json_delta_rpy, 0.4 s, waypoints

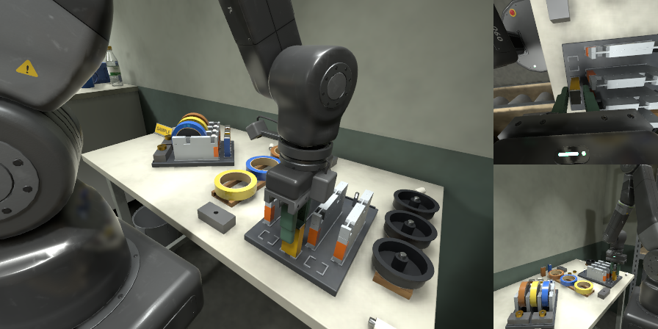R 299 -205 69, 0 0 -100, 99 -13 0, 27. Base. Camera 21 -290 331, 75 47 -46, 54 -84 1

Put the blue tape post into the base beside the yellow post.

{"arm": {"position": {"x": 21.2, "y": 6.2, "z": 59.2}, "rotation": {"roll": 0.0, "pitch": 0.5, "yaw": -5.3}, "grip": 0.37}}
